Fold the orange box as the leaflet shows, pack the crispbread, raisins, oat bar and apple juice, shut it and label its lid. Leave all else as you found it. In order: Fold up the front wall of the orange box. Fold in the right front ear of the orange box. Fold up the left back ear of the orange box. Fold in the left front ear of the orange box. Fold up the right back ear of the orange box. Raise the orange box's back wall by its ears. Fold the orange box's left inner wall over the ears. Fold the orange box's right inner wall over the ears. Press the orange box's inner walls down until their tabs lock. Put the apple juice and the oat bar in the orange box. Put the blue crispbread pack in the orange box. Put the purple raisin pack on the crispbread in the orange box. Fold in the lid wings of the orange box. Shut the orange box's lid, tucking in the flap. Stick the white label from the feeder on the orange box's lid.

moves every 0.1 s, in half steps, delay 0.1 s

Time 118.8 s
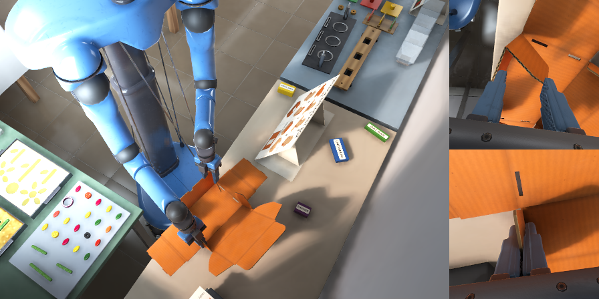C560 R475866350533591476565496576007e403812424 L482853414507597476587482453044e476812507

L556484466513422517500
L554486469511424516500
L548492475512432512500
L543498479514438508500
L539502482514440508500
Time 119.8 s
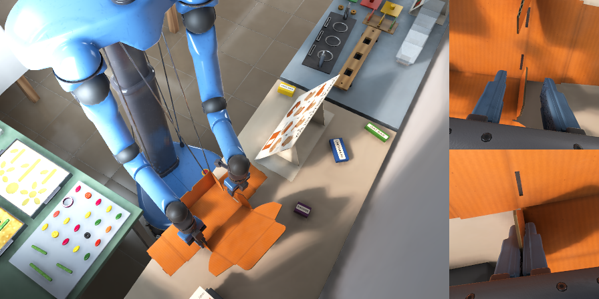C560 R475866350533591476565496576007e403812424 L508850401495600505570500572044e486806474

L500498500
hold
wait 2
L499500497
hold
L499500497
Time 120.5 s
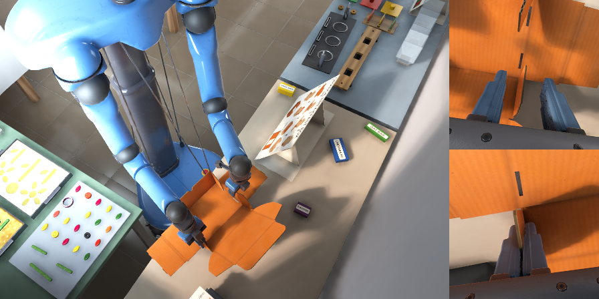C560 R475866350533591476565496576007e403812424 L508850401495600505568500573044e486806473

hold
hold
hold
L509530489511502513500
L519556481521504527500
L519556481523504528500
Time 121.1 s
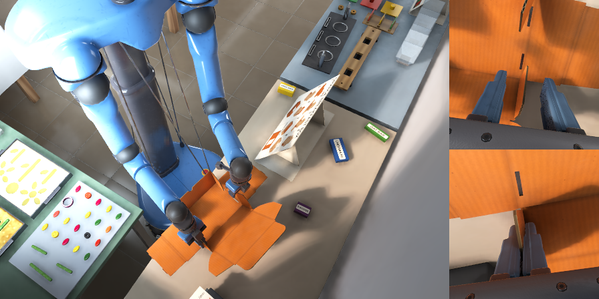C560 R475866350533591476565496576007e403812424 L508852400491599508569501573044e488805470

L515548483518504525500
L513540487514504520460
L506522494507502511460
L503506499502500504460
L500500500500500500462
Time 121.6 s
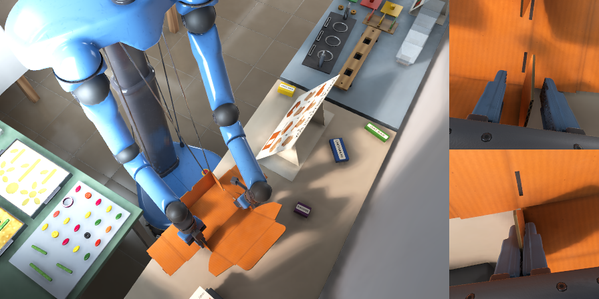C560 R475866350533591477565496576007e403812424 L512864396471593524571504571038e498793454

hold
hold
R500506500500500500539 L498500499
hold
hold
hold
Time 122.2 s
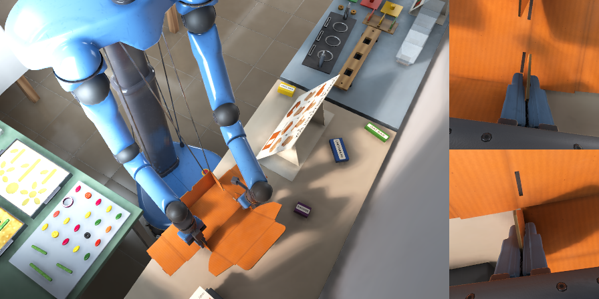C560 R475866350533591476565496575007e403812424 L513864396471593524571504571007e498793454

hold
hold
hold
hold
R495498504504500505500 L500502500498500496500
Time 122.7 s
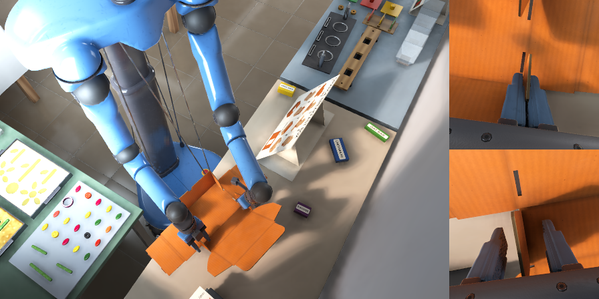C560 R475866350533591476565496576046e403812424 L512864396471592525571504570007e498793453

R472496523519502526500 L496504502492500490500
R452490541529504541500 L494506506486500484500
R446488547524504533500 L490508508477500477500
R446496547510504515500 L488512512471500471500
R447508545483502485500 L487514513470500468500
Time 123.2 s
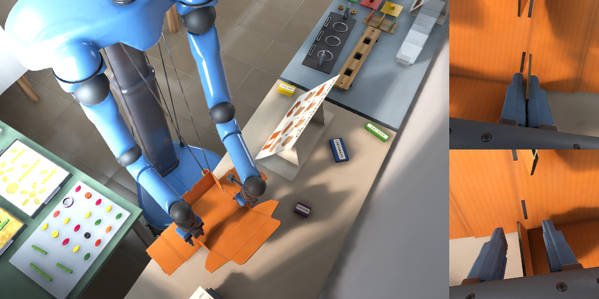C560 R467865357512599491568499574046e406811422 L511865397482597515571503570007e493800462

R453512542465500465500 L487514513470500468500
R463508534465500465500 L487516513470500468500
R476504520474502473500 L488518512472500469500
R490504508 L489518510472500469500
R500506500498500496500 L493518508473502472500
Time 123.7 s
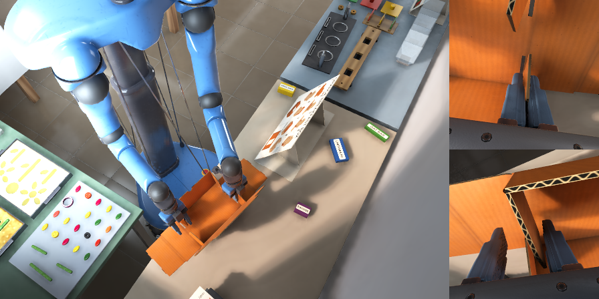C560 R455867367533589469569500573046e384810446 L508867400513598486572501570007e481810485

R506516494 L495514504481502481500
R511526490 L496510502490500489500
R520520486 L499506502496500495500
R526508481
R527512479
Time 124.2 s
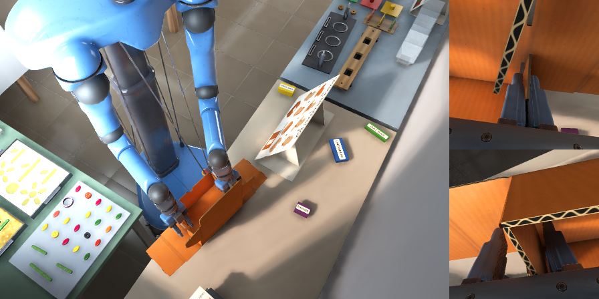C560 R458870366535588468568499573046e386810444 L507869401528591470572500569007e477812497

R529512480
R519510488
R508506495498500499460
R503504499497500501460
R500502500499500502460
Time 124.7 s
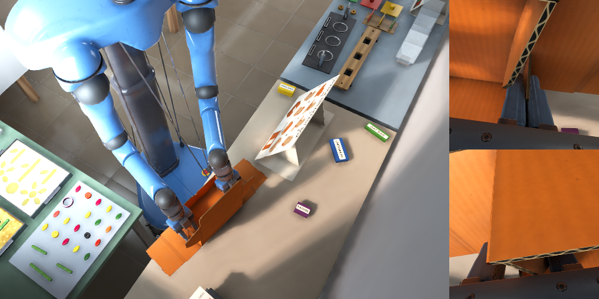C560 R463872361535588469568499573046e390812439 L507869401528591470572500569007e477812497

hold
R500504500498500499464
hold
R499506502
hold
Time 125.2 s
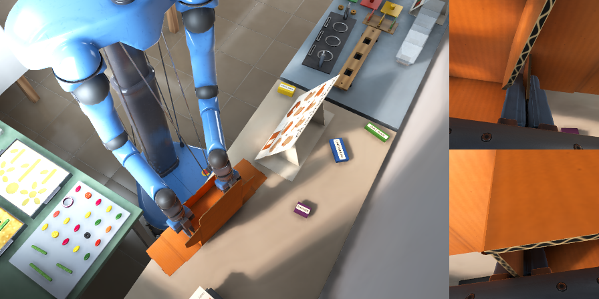C560 R463872361534588469568500573007e390812439 L507869401528591470572500569007e477812497

hold
hold
R502502497500498500500 L497500501502496501500
R503498490500492500500 L495498501502492501500
R508498484501488498500 L491496499502490501500
R511498481499488497500 L491498499500488500500
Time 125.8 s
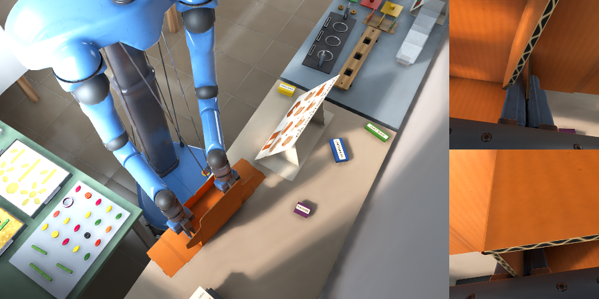C560 R464872360535589469566500575007e391812438 L506869401529591471570500571007e477812497

R512498479498488499500 L488500500500486500500
R511498481500486500500 L487500502500486500500
R510498483500486500500 L488498500500486500500
R509500485500488500500 L488500500502488501500
R509502485500490500500 L489504498500490500500
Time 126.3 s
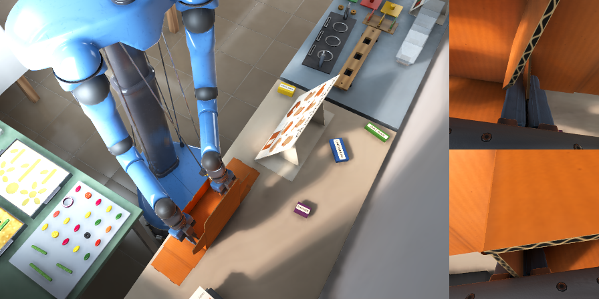C560 R467872355539588475555500584007e395812433 L503869401533591476559500581007e477812495

R507506488498492499500 L491506499500492500523
R503506495500494500500 L496504500
hold
hold
hold
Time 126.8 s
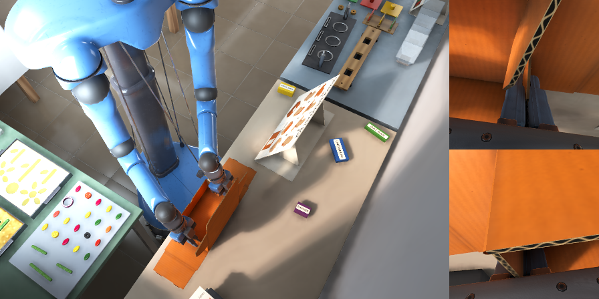C560 R468872353540588476550500587007e397812431 L502869401534591478555500584007e477812494

L501502498500500500500
L497494501
L485456510
L473422521499500502500
L483426536499500506500
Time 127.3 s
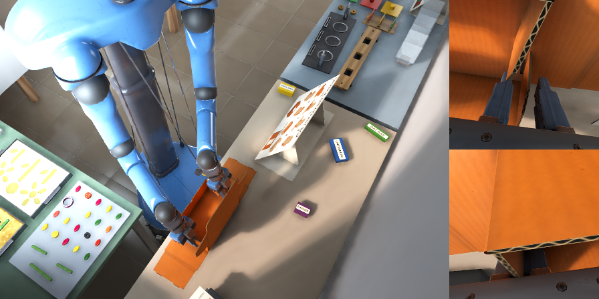C560 R468872353540588476550500587007e397812431 L500865402534591478555500584030e476812495

L502450550495500511470
L527480568491500518500
L544502581488500523500
R503506499501500498500 L550508584484500526500
R503506499504500498500 L549508581484500526500
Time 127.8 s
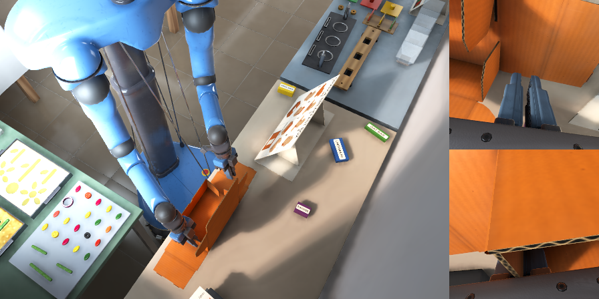C560 R468872353540588477550500587007e397812431 L504854420519593470554516583003e474812512

R501504498508500495500 L547506580487500525500
R501504498509500494500 L548506578488500523500
R501502498511500493500 L547506577486500522500
R501502498511500493500 L543506575486500522500
R501500498511500493500 L532504552491500515500
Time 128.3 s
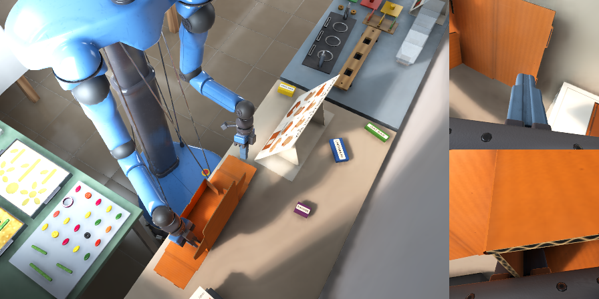C560 R468872352544588483550491586007e398812429 L517856443497590456547540579000e459809521

R499500497511500493500 L514502520
R499498497508500495500
hold
L500500500
hold
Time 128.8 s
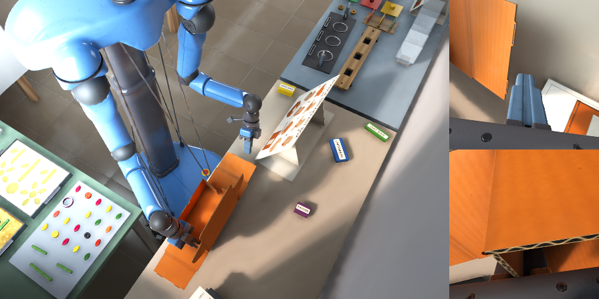C560 R468872352547587488550485586007e399812427 L520856447493588454546544577000e456809517

R502500501
hold
hold
R500502500
hold
hold
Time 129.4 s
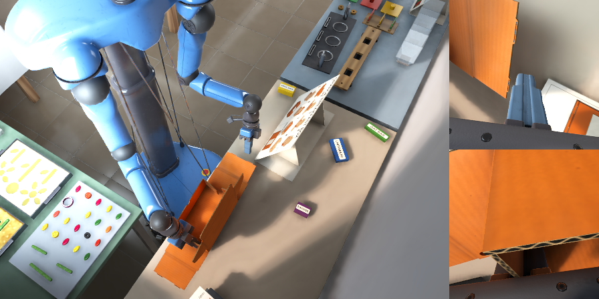C560 R468872352547587488550485585007e399812427 L520856447493588454546544577000e456809517

L494530482492500505500
L488560462485500510500
L485570456484500511500
L484558457485500510500
R502502501496500502500 L485508467490498505500
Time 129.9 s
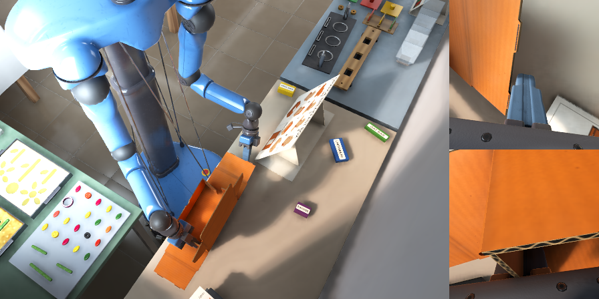C560 R468872352547587488550485585007e399812427 L518867441488584447543553573000e459810516

R502504504492500505500 L487456476495498501540
R501506505490500505500 L483432473500500500540
R501506505490498505500 L480430467500500500540
R501508505490498505500 L477440458497500501540
R501508505490500505500 L473456448496500502540
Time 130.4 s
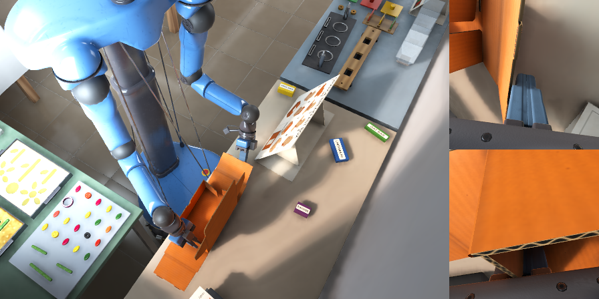C560 R468872352543588481550494586007e398812429 L513858432487581443541557571005e460810518

L470468445495500504540
L469476444492500505528
L464482436491500506500
L459488428491500506500
R501508503 L458500430491500504500
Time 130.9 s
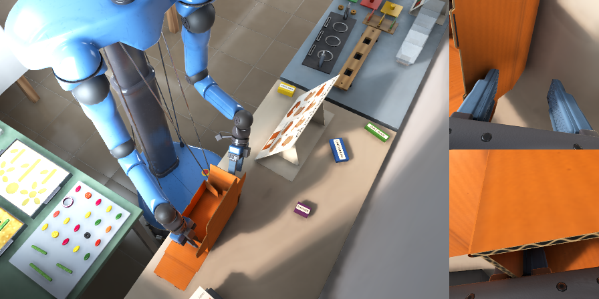C560 R468872352541588477550499587007e398812430 L506849419485578439539561569062e467811517

L462512435493498500500
L472522450500498496500
L479528461511498490500
L485532475524498480500
L492532483538496469495
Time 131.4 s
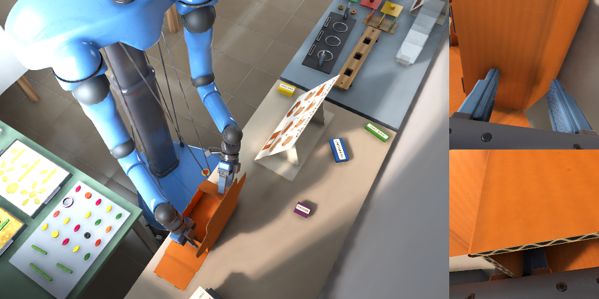C560 R468872352541588477550499587007e398812430 L496853401488577438539562568061e473812512

L496532491545496464500
L499532497545496464485
L504534505541496467500
L505540508534498471493
L506546506526500476500
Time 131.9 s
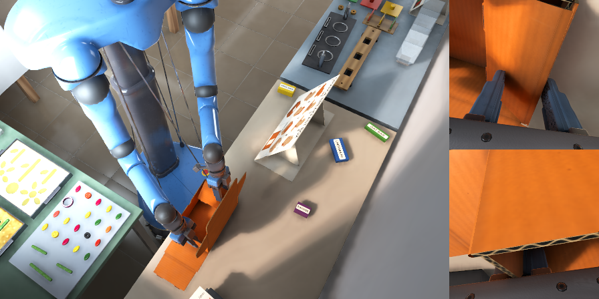C560 R468872352541588477550499586007e398812430 L494860399517594470549518585046e477812496

L506536506516500482494
L505530508508500491500
L505530508
L509518512
L510506518500500500464
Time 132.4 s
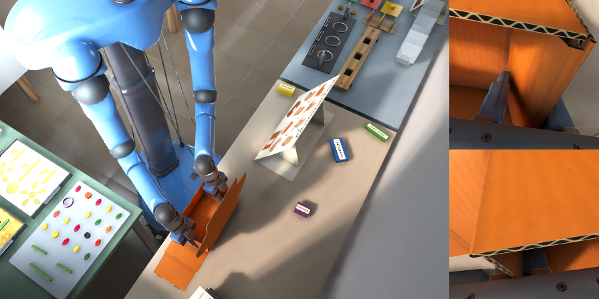C560 R468872352541588477550499586007e398812430 L495870401530594483550500586036e476811491

L510502515
hold
hold
hold
hold
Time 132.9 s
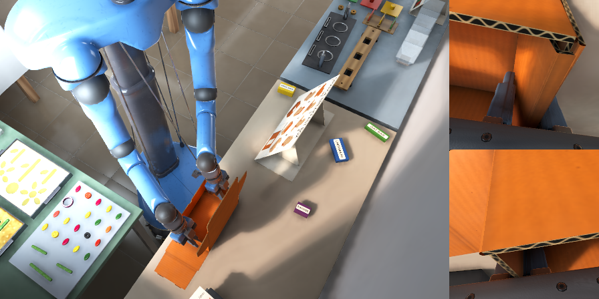C560 R468872352541588477550499586007e398812430 L496870402528594480550503586025e476812494

hold
hold
hold
hold
hold
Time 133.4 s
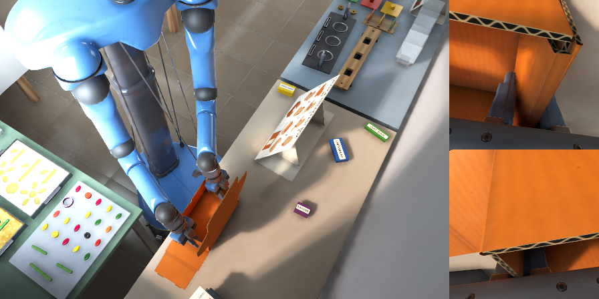C560 R468872352541588477550499586007e398812430 L496870402528594480550503586023e476812494

hold
R500508500500500500527
hold
hold
hold
hold
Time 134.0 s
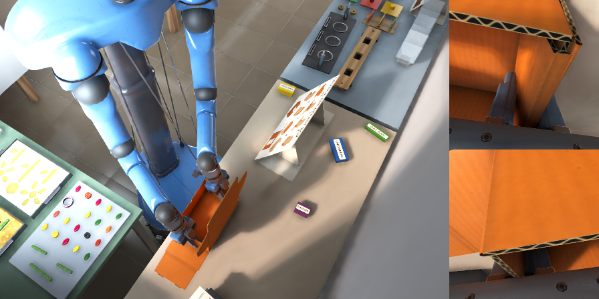C560 R468872352541588477550499586019e398812430 L496870403528594480550503586023e476812494

hold
R492494505
R476456513
R463420519
R457412516501500498500
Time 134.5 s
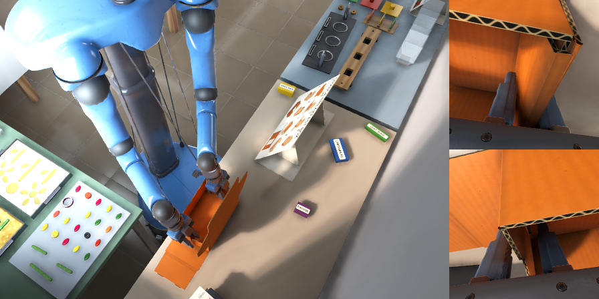C560 R465865354541588477550499586034e396812432 L496870402528594480550503586023e476812494

R456430499505498499466
R460466462514498497500
R464496432521498496500
R464508420524498496500
R464508417524498496500
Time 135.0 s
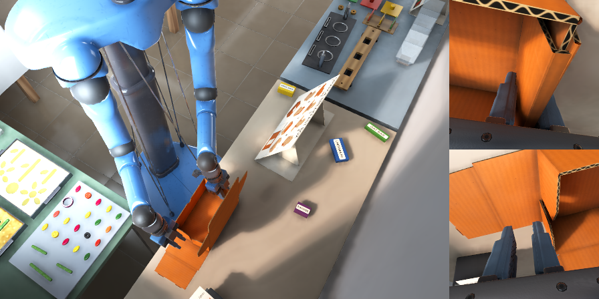C560 R455854348543589486549490587023e398812429 L496870403528594480550503586022e476812494

R463508419522498495500 L502504504505498496500
R462506421522498495500 L502504504503498499500
R462506423523498497500 L502504504497500501500
R463506422523498497500 L504504505493500503500
R465508423522498495500 L504504505492500505500
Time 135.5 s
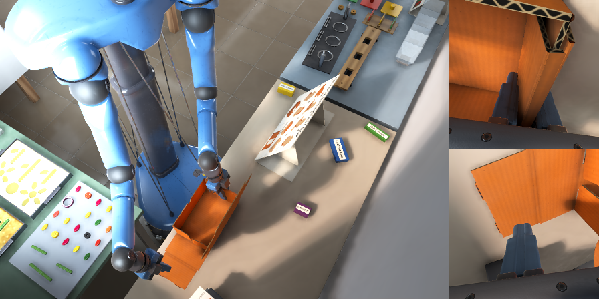C560 R443857324548587509546466582000e403807401 L497870403526594477550507586017e476812495

R469506432519498495500 L502504504492500505500
R483504462510500499500 L502504504490498505500
R495502490 L502504504490498505500
L502504504492500505500
hold
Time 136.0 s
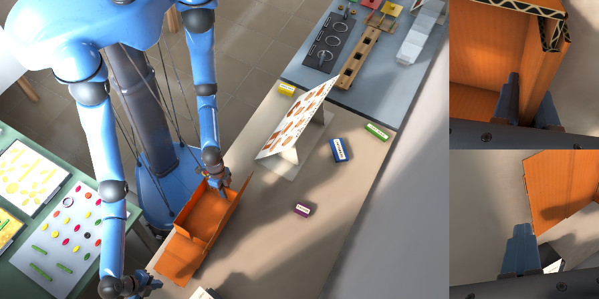C560 R438858312550584519544456578000e402797380 L497870403522593470550516585016e476812501

hold
hold
hold
hold
R502498501
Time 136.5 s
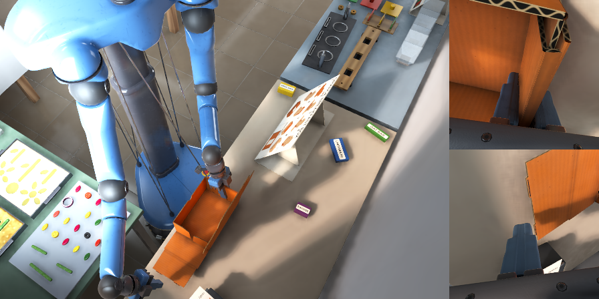C560 R438858312550584519544456578000e402797380 L497870404521593469550517585016e476812501

hold
hold
R503502499503500499500
R515516507507500497500 L502504504493500503500
R526532516510500495500 L502504504490500505500
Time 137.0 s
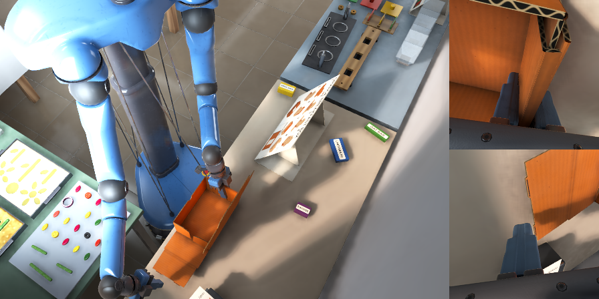C560 R439858312551584520544455578000e402797380 L497870404521592468549518585016e476812501

R531540519511500493500 L502504504492500505500
R532542517511500493500
R530542516510500495500
R528534515510500495500
R521500515 L502506501507500497500
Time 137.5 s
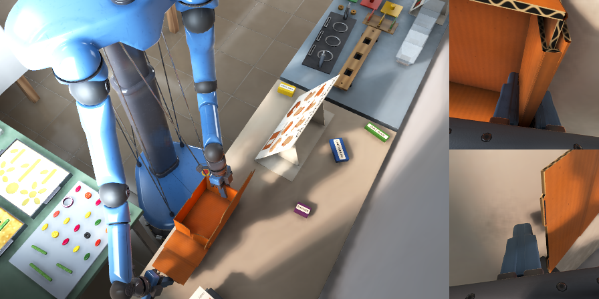C560 R447869317556578529541444572000e405792374 L497870404519591464549523584016e476812504

R514464516503500499540 L500506500511500493500
R513438524502498504540 L500506500513500494500
R519424535505494508540 L500506500514500492500
R526436546508492510540 L500506500514500492500
R530454551509492508540 L500504500514500492500
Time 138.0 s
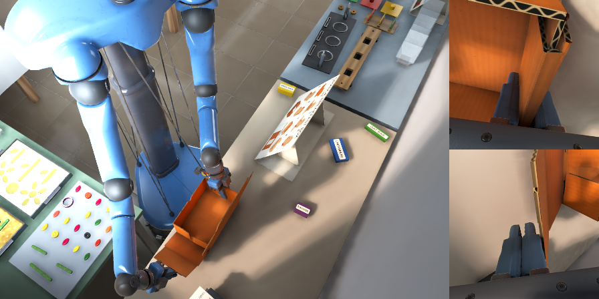C560 R452856324552578533541443571012e406797381 L497870403524593473550512586016e476812499

R532468555511494502540 L501504498514500492500
R533474557511496497528 L501504498514500492500
R536482564509498496500
R541488572509498496500
R541500572509498496500
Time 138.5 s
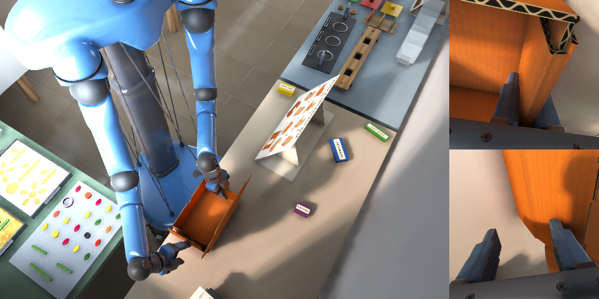C560 R461849341550576542538437568062e409803391 L497870403529594482550501587016e476812494

R538512565507500497500
R530522551499500502500
R523530540489500507500
R517532527471500513500
R511534516458502519495
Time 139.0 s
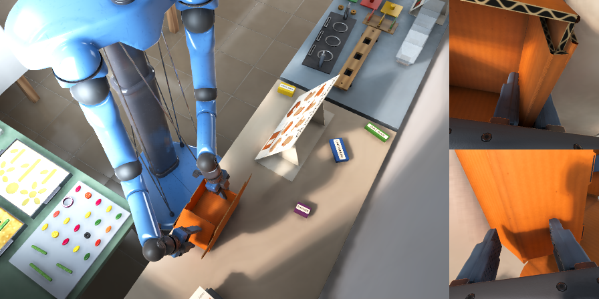C560 R469853355548579539540441570061e409807404 L497870403529594482550501587016e476812494

R506534509449504523500
R501534503444502522485
R499536497449502518500
R497546493458502515489
R497552493469500509500
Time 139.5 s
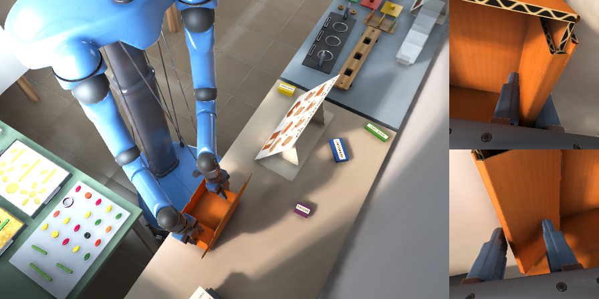C560 R470859356534594501548482586046e404811421 L497870403529594482550501587016e476811493

R498542492476500504493
R495532492486500501500
R494530494
R494520487
R491508480499502502464
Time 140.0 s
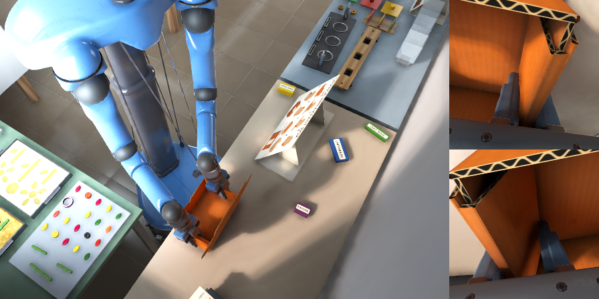C560 R469870355530594484549500587036e401812427 L497870403529594482550501587016e476812493

R493502484
R498498492500500500500
hold
hold
hold
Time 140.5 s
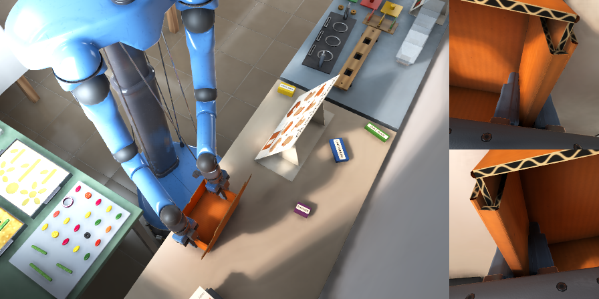C560 R468871353530594484549499587015e401812425 L497870403529594482549501587016e476812493

hold
hold
R496500491 L502504508504500498500
R493500484 L504504512
R493498484 L506504513504500498500
L506504513
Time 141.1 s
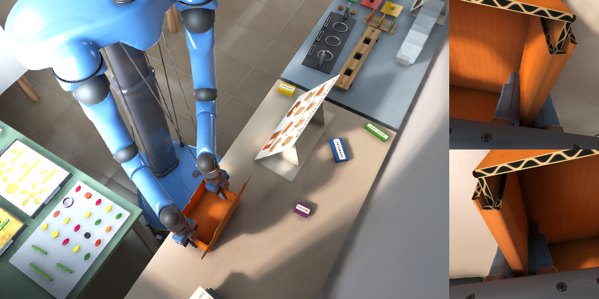C560 R468871352530594484549499587014e402812425 L497870403529594482549501587015e476812493

R498498492 L504504509
R501498498 L501504505
L500504504
hold
hold
hold
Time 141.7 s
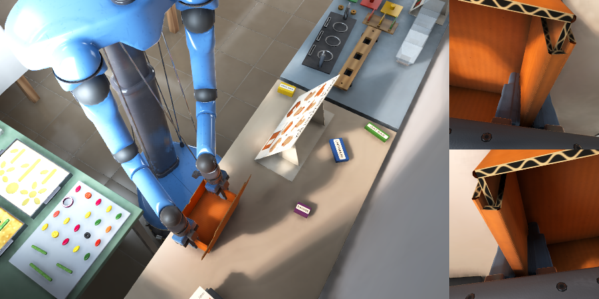C560 R468871352530594484549499587013e402812425 L497870403530594483549501587014e476812493

R501504498490500497508 L500508504503500490508
R500510500483500494500 L500514504504502482500
R500518500484500492500 L500524504504502482500
R499528502488502493508 L500532504503500483500
R497536505493500496500 L500540504504498486500
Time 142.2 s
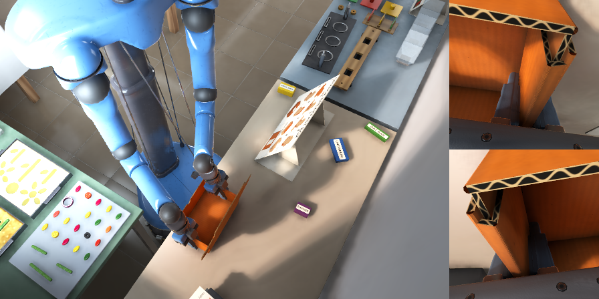C560 R468871351534591476549505587016e400812427 L497870403535592482550498587016e476811492

R496540507496500500500 L500538504503500490508
R496540507496500500500 L500540504505500491500
R496540507496500500508 L500536504506500490500
R496540507
R496536507497500498521 L501532503503498488520
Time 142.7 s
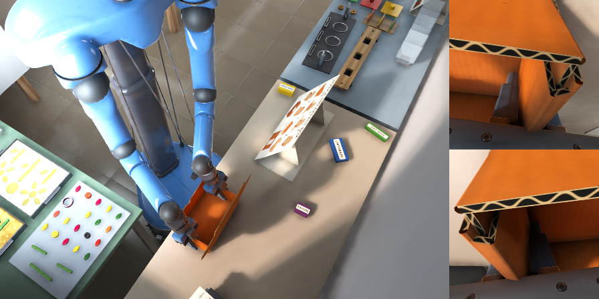C560 R468872351534590473549508587017e399812428 L497872403537591484550495587018e476811491

R498520508500500496500 L501518503499498490500
R498504511504502493500 L500502500496498491500
R498502508 L500500500
L500502500
hold
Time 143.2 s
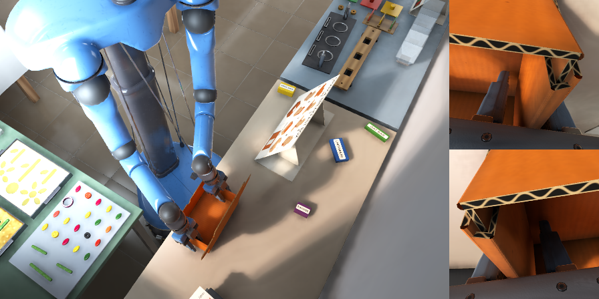C560 R468871351534591475549505587038e399813429 L497871403537591483550495587038e476812492

hold
R496502502501498498500 L495500501497498498500
R493496500504498498500 L490494501497498501500
R496494500 L493496500498498499500
R497498501501500498500 L498496499
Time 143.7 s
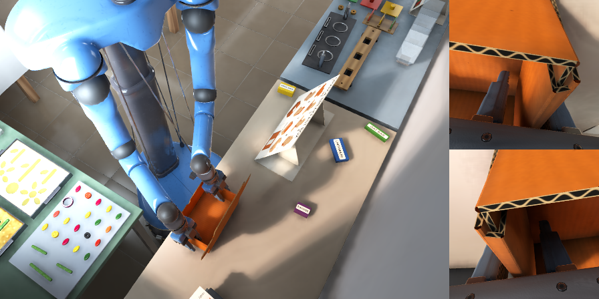C560 R467870351535591477548503587038e398812429 L495870403538591483549496587038e476812493

R499500502
hold
hold
hold
R500502500
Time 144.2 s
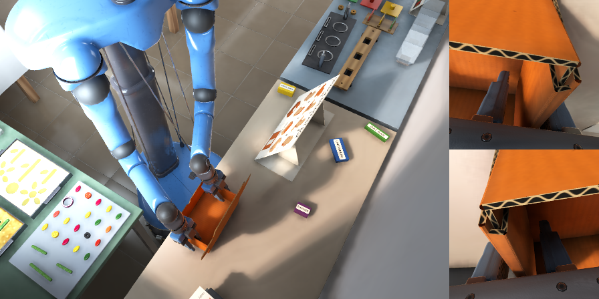C560 R467870352536590477548503587038e398812429 L496870403539591483548496587038e475812493

R500504500 L502500501
hold
R500500500
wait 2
R500502500499500502495 L500502500502500501495
R501504498498500503500 L500504500
